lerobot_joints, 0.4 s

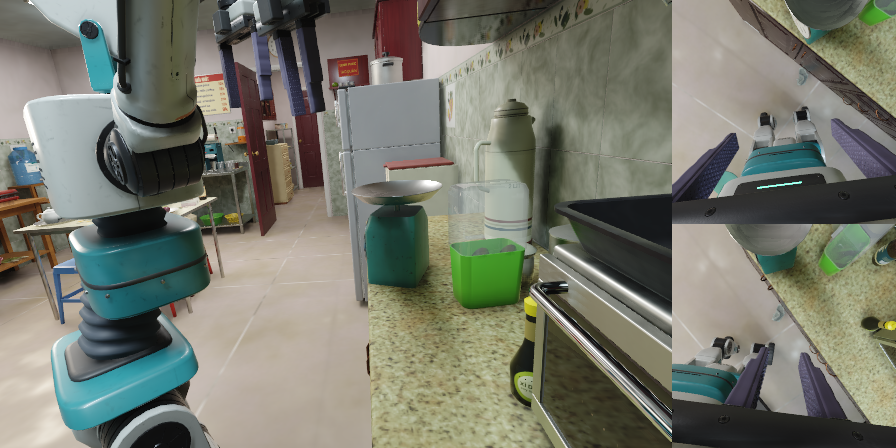R joints 5 135 40 112 -34 98 -136, 284 -256 415, 9 0 -100, 0 -100 0, 42. L joints 153 3 -103 75 -27 100 -110, 303 -33 453, 0 0 -100, 0 -100 0, 128. Torso joints 391. Camera -82 -747 377, 61 75 -26, 75 -65 -9
{"right_j1.pos": 4.7, "right_j2.pos": 135.0, "right_j3.pos": 39.6, "right_j4.pos": 112.4, "right_j5.pos": -34.0, "right_j6.pos": 98.1, "right_j7.pos": -136.5, "right_grip.pos": 33, "left_j1.pos": 153.1, "left_j2.pos": 3.1, "left_j3.pos": -103.1, "left_j4.pos": 74.8, "left_j5.pos": -27.3, "left_j6.pos": 100.3, "left_j7.pos": -110.0, "left_grip.pos": 100, "t1.pos": 390.7}

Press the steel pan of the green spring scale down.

{"right_j1.pos": -4.7, "right_j2.pos": 134.5, "right_j3.pos": 37.1, "right_j4.pos": 113.2, "right_j5.pos": -48.7, "right_j6.pos": 82.0, "right_j7.pos": -138.9, "right_grip.pos": 0, "left_j1.pos": 153.0, "left_j2.pos": 3.1, "left_j3.pos": -103.1, "left_j4.pos": 74.7, "left_j5.pos": -27.3, "left_j6.pos": 100.3, "left_j7.pos": -110.0, "left_grip.pos": 100, "t1.pos": 390.7}
